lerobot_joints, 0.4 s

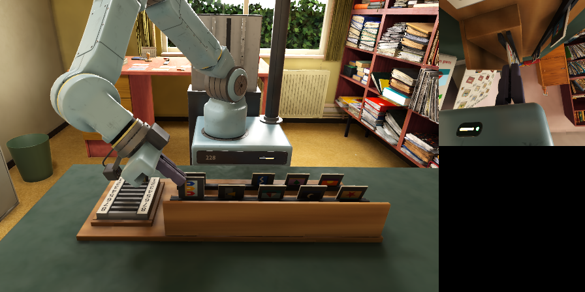R joints 41 44 25 93 5 78 -148, 562 -99 94, -1 71 -71, -100 0 0, 2. Torso joints 493. Base. Camera 995 -36 355, -91 2 -42, 1 100 2
{"j1.pos": 41.4, "j2.pos": 44.0, "j3.pos": 25.4, "j4.pos": 93.2, "j5.pos": 4.8, "j6.pos": 77.9, "j7.pos": -147.6, "grip.pos": 2, "t1.pos": 493.2, "forward.pos": 0.0, "left.pos": 0.0, "turn_left.pos": 0.0}

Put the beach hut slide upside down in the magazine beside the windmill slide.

{"j1.pos": 37.7, "j2.pos": 37.7, "j3.pos": 21.9, "j4.pos": 94.0, "j5.pos": -0.7, "j6.pos": 76.1, "j7.pos": -141.8, "grip.pos": 0, "t1.pos": 493.2, "forward.pos": 0.0, "left.pos": 0.2, "turn_left.pos": 0.0}
